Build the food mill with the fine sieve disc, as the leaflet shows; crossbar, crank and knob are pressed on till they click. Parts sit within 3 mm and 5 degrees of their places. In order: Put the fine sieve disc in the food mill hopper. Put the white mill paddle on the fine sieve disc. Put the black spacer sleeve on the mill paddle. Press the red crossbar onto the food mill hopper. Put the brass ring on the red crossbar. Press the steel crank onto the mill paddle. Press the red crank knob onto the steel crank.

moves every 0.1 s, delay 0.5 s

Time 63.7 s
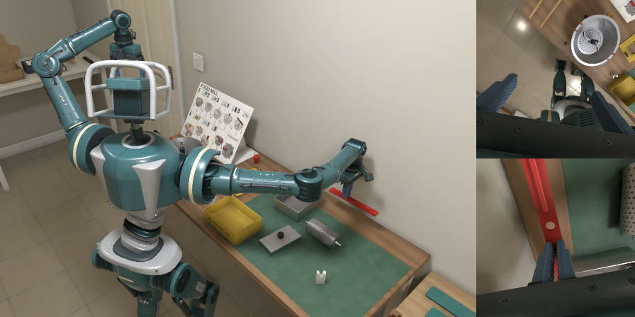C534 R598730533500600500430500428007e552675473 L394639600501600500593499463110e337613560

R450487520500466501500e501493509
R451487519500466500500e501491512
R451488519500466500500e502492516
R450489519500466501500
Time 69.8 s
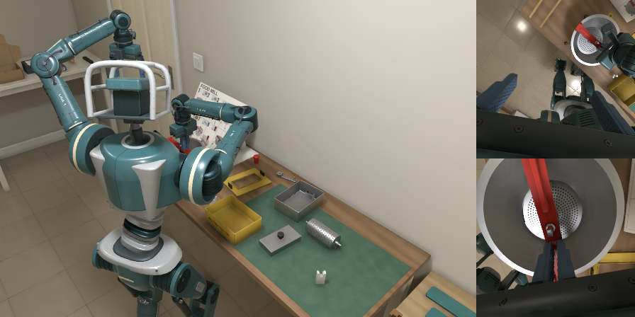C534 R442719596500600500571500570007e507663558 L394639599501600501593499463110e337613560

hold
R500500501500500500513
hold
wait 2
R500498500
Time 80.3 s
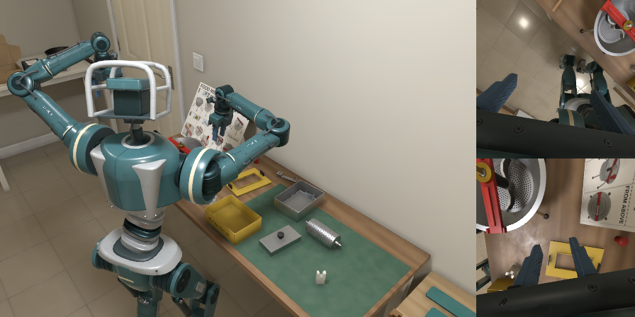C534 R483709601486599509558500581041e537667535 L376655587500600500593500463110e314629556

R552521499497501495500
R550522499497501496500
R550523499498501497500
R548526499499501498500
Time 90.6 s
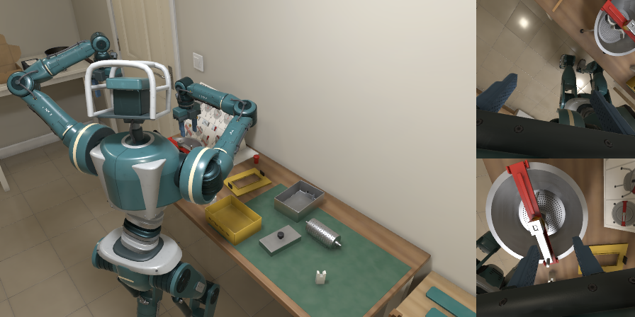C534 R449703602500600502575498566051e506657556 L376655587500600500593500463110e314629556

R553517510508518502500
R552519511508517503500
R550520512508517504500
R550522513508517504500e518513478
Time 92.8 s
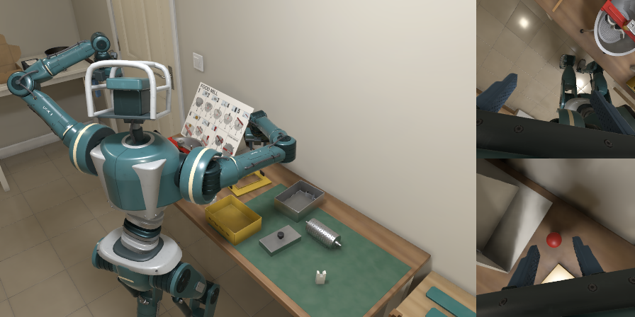C534 R522738625503593537600500492046e540679532 L376655587500600500593500463110e314629556

R500520500
R500514500
R500507500
hold
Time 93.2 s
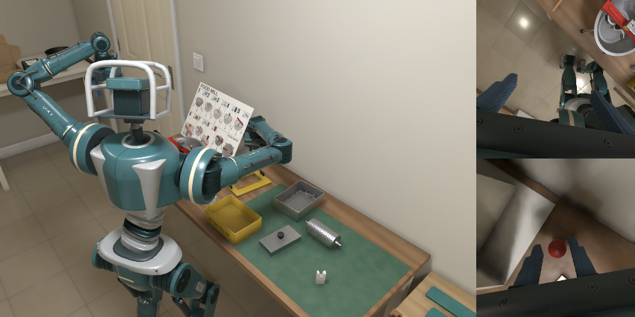C534 R521747628503593538600500492040e537683535 L376655587500600500593500463110e314629556

hold
R500499500500500500461
hold
hold
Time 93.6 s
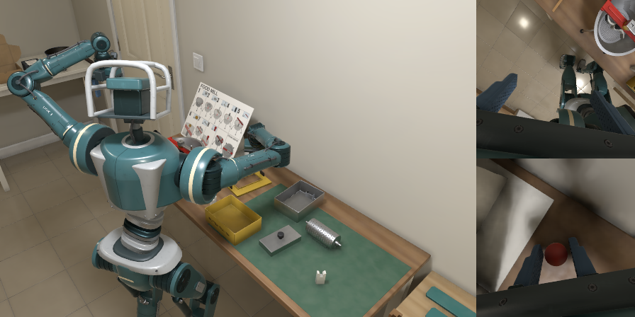C534 R521754628503593538600500492040e536687536 L376655587500600500593500463110e314629556

hold
R500498500
R500490500
R500478500
R500463500
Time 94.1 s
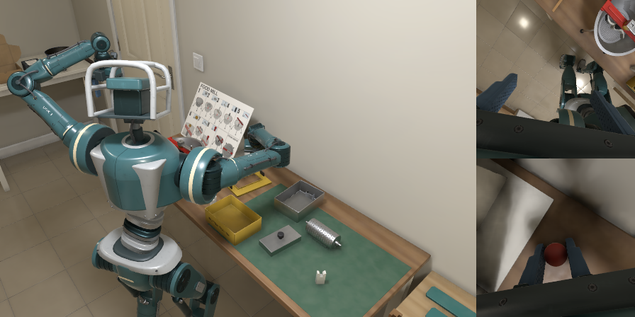C534 R521754628503593538600500492029e536687536 L376655587500600500593500463110e314629556

R500452499e504475498
R500446499
R500445500
R500445500
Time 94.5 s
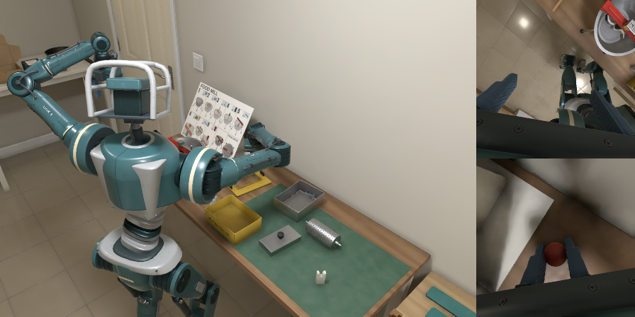C534 R521751629503593538600500492028e537685536 L376655587500600500593500463110e314629556

R498447499
R492452496
R483460491499501500500
R470470484499504500500
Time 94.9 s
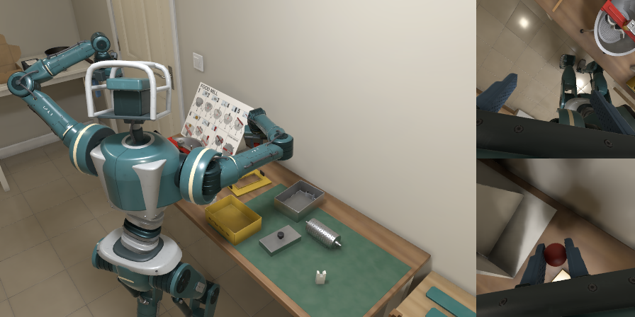C534 R521733628503592538600500492028e538677535 L376655587500600500593500463110e314629556

R460478478500506500500
R455485475500507500500
R453490474499508500500e494485502
R452494473499508500500e492486505
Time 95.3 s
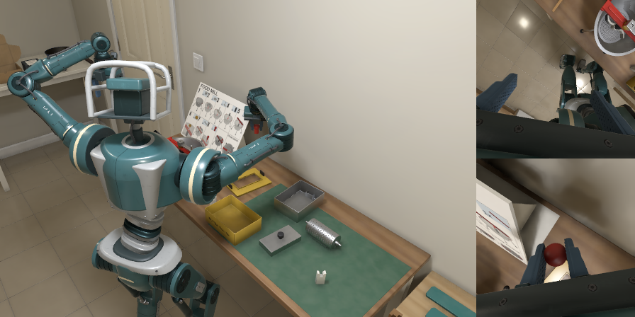C534 R519708627503593538600500492028e537665534 L376655587500600500593500463110e314629556

R451496473499509500500e489487508
R452498474500509501500e486487511
R452500473500508501500
R452501473500508500500
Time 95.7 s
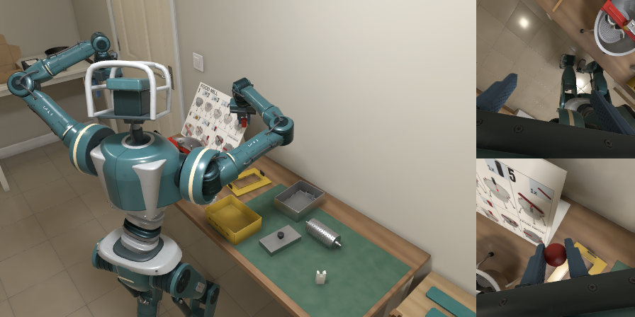C534 R504699619506593537599500484028e536660533 L376655587500600500593500463110e314629556

R453502474499508500500
R453502474500507500500
R456502476500505500500
R466503481
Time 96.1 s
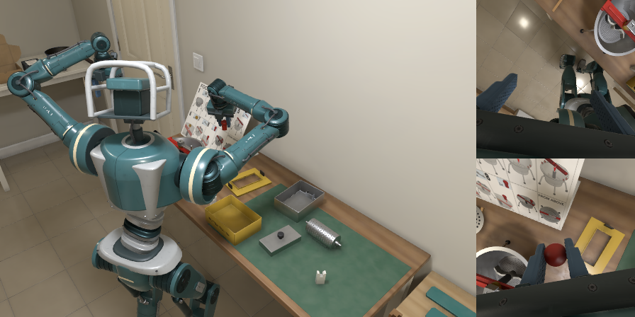C534 R482697607511593536596500471028e531654537 L376655587500600500593500463110e314629556

R477502487
R488501494
hold
hold
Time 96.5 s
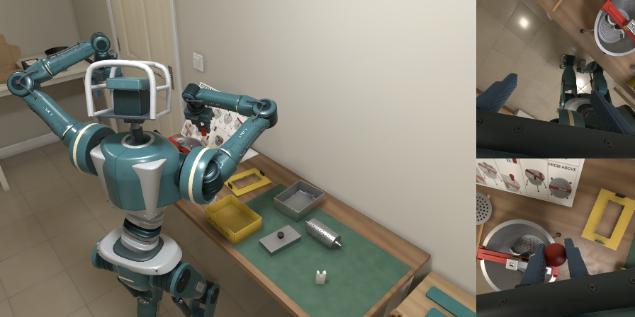C534 R459697594515592535592500460028e518648546 L376655587500600500593500463110e314629556

hold
R501510501
R501519501
R501520501
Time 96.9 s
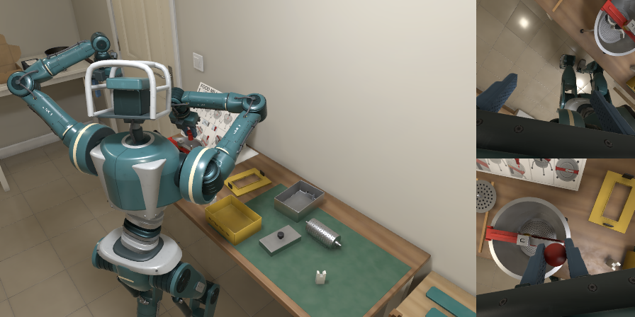C534 R450698590516593534591500459028e514647549 L376655587500600500593500463110e314629556

R500516500
R500513500
R500511500
R500506500
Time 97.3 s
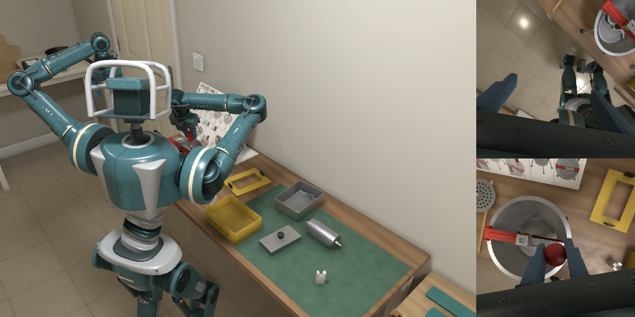C534 R450702590516593534591500459028e514649549 L376655587500600500593500463110e314629556

hold
hold
R499505500
R499510499
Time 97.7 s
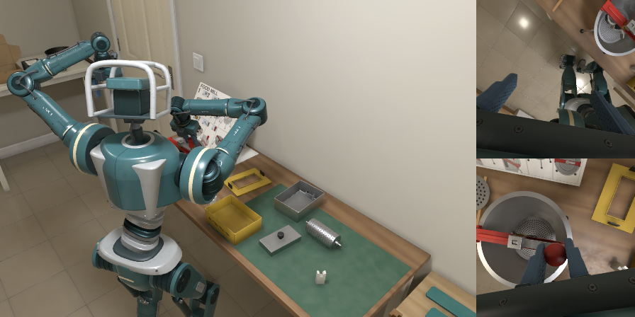C534 R451708590515593534591500459028e514651550 L376655587500600500593500463110e314629556

R500511499
R500510500
R500514500
R500517501
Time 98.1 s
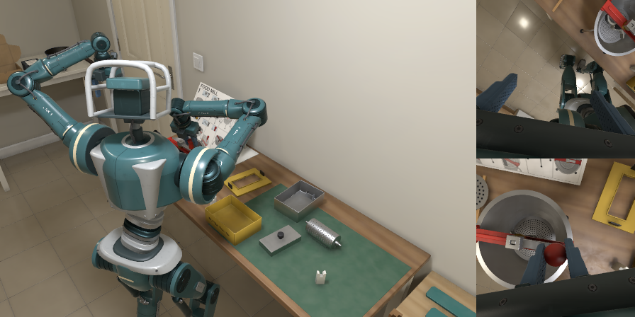C534 R450709590515593534591500459028e514652551 L376655587500600500593500463110e314629556

R500517501
hold
hold
R500510501e498502501
